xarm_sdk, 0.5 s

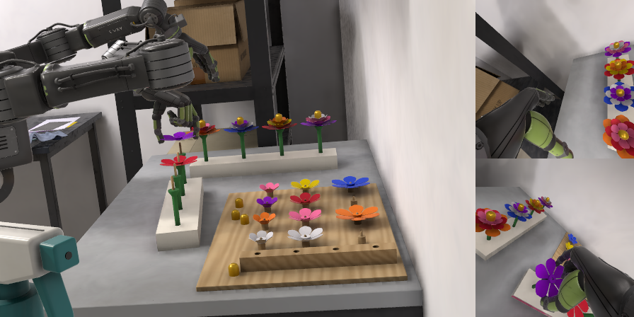R 432 -186 151, 1 -2 -100, 81 -58 2, 44, tips 15 6 124, 15 86 125, 7 43 71, -10 41 63, -21 40 57. L 647 38 235, 0 0 -100, -100 0 0, 96, tips 15 12 123, 21 -106 124, 4 -106 125, -13 -107 122, -28 -104 102. Base. Camera -398 -1589 482, 56 79 -24, 80 -59 -10
right.set_servo_cartesian([431.6, -186.1, 151.0, 178.9, 0.4, 54.3])
right.set_gripper_position(387)
right.move_thumb(15.1, 6.1, 124.1)
right.move_index(15.0, 86.4, 125.2)
right.move_middle(6.6, 43.2, 70.6)
right.move_ring(-10.3, 40.8, 62.6)
right.move_little(-21.4, 39.6, 57.1)
left.set_servo_cartesian([646.5, 37.7, 235.3, 179.9, 0.1, -90.0])
left.set_gripper_position(850)
left.move_thumb(15.1, 12.0, 123.1)
left.move_index(21.1, -105.6, 124.2)
left.move_middle(4.0, -106.2, 125.3)
left.move_ring(-12.6, -106.9, 121.5)
left.move_little(-28.2, -104.4, 102.2)
base.move(0.0, 0.0, 0.0)

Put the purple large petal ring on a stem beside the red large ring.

right.set_servo_cartesian([431.0, -187.2, 127.8, 178.9, 0.3, 54.4])
right.set_gripper_position(255)
right.move_thumb(15.2, 9.1, 124.2)
right.move_index(15.1, 84.2, 125.3)
right.move_middle(6.5, 43.2, 71.0)
right.move_ring(-10.0, 41.0, 62.8)
right.move_little(-21.0, 39.6, 57.8)
left.set_servo_cartesian([645.8, 36.6, 235.7, 179.9, 0.1, -90.0])
base.move(0.0, -0.1, 0.0)
